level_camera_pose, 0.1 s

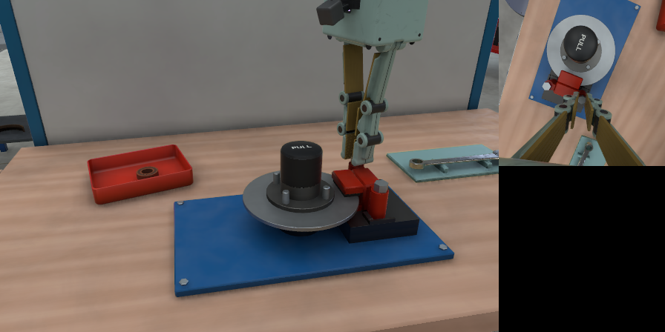R 161 260 585, 0 100 0, -39 0 92, 15. Camera 372, -1 44 90, 100 3 0
R540565396500600500461500592015

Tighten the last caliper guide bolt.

R540565396500600500495500600000
